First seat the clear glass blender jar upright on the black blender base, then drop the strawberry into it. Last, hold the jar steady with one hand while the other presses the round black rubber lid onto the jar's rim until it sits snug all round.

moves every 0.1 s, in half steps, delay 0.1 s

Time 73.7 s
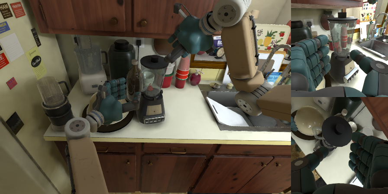C540 R534568399467573560558466574056t500457680i543539683m514539683r486539683l457539683e604585351 L488607380552503585586499448055t500542680i543461683m514461683r486461683l457461683e492608249

Rl500499500
Rl500500499
Rl500500499
Rl500500499 L500494494
Rl500500499 L501492492
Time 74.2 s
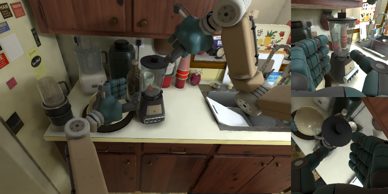C540 R534568399467573560558466574056t500457680i543539684m514539684r486539684l457539684e604585351 L488607380552503585585499448055t500542680i543461683m514461683r486461683l457461683e491608249

Rl500500501 L501492492
Rl500500501
Rl500500501
Rl500499500
Rl500500499
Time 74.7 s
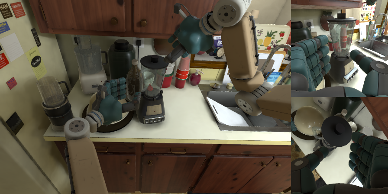C540 R534568399467573560558466574057t500457680i543539684m514539684r486539684l457539684e604585351 L489606380552503585585499448055t500542680i543461683m514461683r486461683l457461683e492609248

Rl500500499
Rl500500499
Rl500500499
Rl500500501
Rl500500501
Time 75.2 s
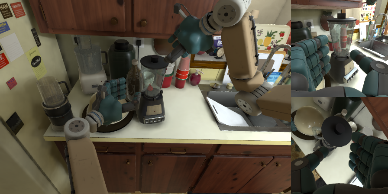C540 R534568399467573560558466574056t500457680i543539683m514539683r486539683l457539683e604585351 L488606380552503585585499448055t500542680i543461683m514461683r486461683l457461683e492609248

Rl500500501
Rl500499500
Rl500500499
Rl500500499
Rl500500499
Rl500500499
Rl500500501
Rl500500501
Rl500500501
Rl500499500
Rl500500499
Rl500500499
Rl500500499
Rl500500499
Rl500500501
Rl500500501
Rl500500501
Rl500499500
Rl500500499
Rl500500499
Rl500500499
Rl500500499
Rl500500501
Rl500500501
done
